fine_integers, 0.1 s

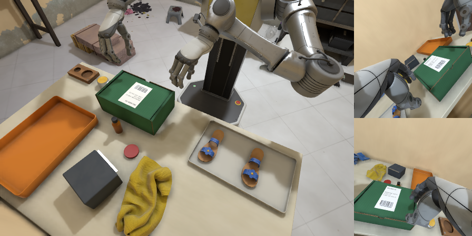R 610 -241 186, 8 32 -94, 98 -21 1, 39, tips 14 23 134, 25 78 135, 6 79 135, -11 79 131. L 589 -6 166, 20 -5 -98, -94 28 -21, 49, tips 13 -18 134, 25 -83 135, 6 -84 135, -12 -84 131. Base. Camera 1038 203 619, -52 -26 -81, -47 88 2
60971,-24100,18575,-22608,-18340,-3899,3927,1403,2302,13428,2513,7834,13507,640,7864,13520,-1128,7924,13144,58864,-569,16560,-17972,24050,-2452,4946,1317,-1782,13438,2457,-8330,13528,627,-8366,13526,-1181,-8386,13144,0,0,0

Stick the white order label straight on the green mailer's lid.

60714,-26037,19558,-22600,-18337,-3856,3955,1447,2319,13435,2519,7878,13580,637,7871,13516,-1119,7940,13092,58720,781,17569,-17961,24574,-1830,4944,1365,-1783,13444,2454,-8335,13525,621,-8414,13524,-1178,-8395,13143,-7,5,1
